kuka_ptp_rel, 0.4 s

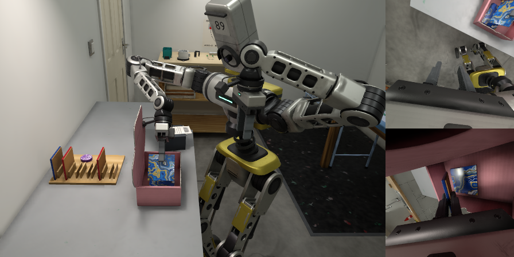R joints 104 46 -113 136 -123 44 -40, 373 -39 120, 37 52 -77, -45 -62 -64, 7. L joints 155 61 -115 117 -48 107 -149, 290 260 341, 0 0 -100, -42 -91 0, 40. Torso joints 419. Base. Camera 843 738 698, -55 -70 -45, -80 60 4

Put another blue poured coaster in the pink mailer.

R: PTP_REL {A1 -5.42, A2 -1.02, A3 -0.83, A4 -1.71, A5 -6.84, A6 -0.49, A7 1.83}
R: GRIP(0.0)
